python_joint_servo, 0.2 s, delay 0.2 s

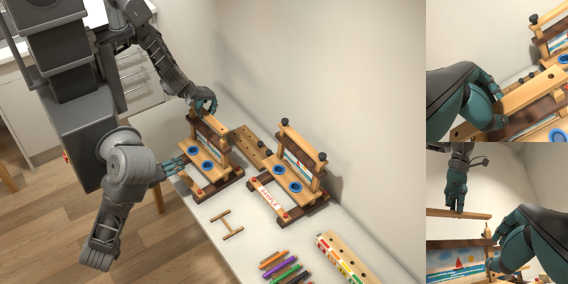R joints -33 5 -51 95 41 81 -28, 261 -13 184, 98 8 -16, 18 -56 81, 30, tips 15 24 125, 21 69 125, 4 70 125, -13 70 122. L joints 86 29 -92 129 -132 98 -78, 417 22 326, 1 0 -100, -100 -9 -1, 25, tips 15 -26 124, 24 -66 126, 6 -66 125, -10 -43 56. Torso joints 558. Base. Camera -114 -946 1366, 34 59 -73, 85 -53 -3
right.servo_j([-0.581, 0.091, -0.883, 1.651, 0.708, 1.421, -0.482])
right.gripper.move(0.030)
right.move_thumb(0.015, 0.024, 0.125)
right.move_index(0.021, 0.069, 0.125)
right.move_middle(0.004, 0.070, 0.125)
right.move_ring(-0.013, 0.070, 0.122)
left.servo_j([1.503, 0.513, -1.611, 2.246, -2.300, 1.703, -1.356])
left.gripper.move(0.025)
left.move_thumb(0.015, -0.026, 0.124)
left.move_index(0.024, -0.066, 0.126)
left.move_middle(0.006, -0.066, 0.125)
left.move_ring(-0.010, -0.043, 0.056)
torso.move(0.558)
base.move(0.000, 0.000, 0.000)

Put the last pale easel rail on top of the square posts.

right.servo_j([-0.581, 0.092, -0.883, 1.652, 0.709, 1.420, -0.482])
right.move_thumb(0.015, 0.024, 0.124)
left.servo_j([1.492, 0.502, -1.625, 2.234, -2.312, 1.699, -1.347])
left.gripper.move(0.010)
left.move_thumb(0.016, -0.040, 0.121)
left.move_index(0.023, -0.057, 0.124)
left.move_middle(0.006, -0.061, 0.123)
